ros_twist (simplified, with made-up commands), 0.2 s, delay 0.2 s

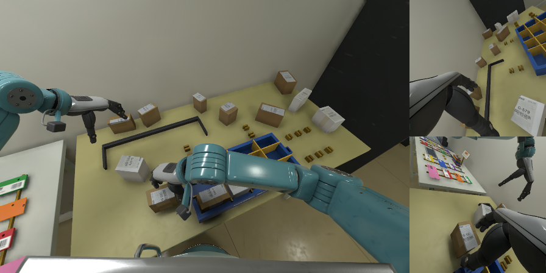R 297 108 132, -13 7 -99, 51 86 0, 71, tips 15 4 125, 21 90 126, 4 90 125. L 468 310 216, 0 0 -100, -86 50 0, 96, tips 15 12 123, 21 -106 124, 4 -106 125. Base. Head 1 52. Camera 125 1 611, 62 1 -79, 2 -100 0

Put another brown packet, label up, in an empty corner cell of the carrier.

right_twist: {linear: {x: 0.015, y: 0.057, z: -0.003}, angular: {x: 0.17, y: 0.13, z: -1.00}}
right_gripper: {position: 0.071}
right_thumb: {thumb_x: 0.000, thumb_y: 0.000, thumb_z: 0.000}
right_index: {index_x: 0.000, index_y: 0.000, index_z: 0.000}
right_middle: {middle_x: 0.000, middle_y: 0.000, middle_z: 0.000}
left_twist: {linear: {x: 0.000, y: 0.000, z: 0.000}, angular: {x: 0.00, y: 0.00, z: 0.00}}
left_gripper: {position: 0.096}
left_thumb: {thumb_x: 0.000, thumb_y: 0.000, thumb_z: 0.000}
left_index: {index_x: 0.000, index_y: 0.000, index_z: 0.000}
left_middle: {middle_x: 0.000, middle_y: 0.000, middle_z: 0.000}
cmd_vel: {linear: {x: 0.000, y: 0.000}, angular: {z: 0.00}}
head: {pan: 0.00, tilt: 0.00}
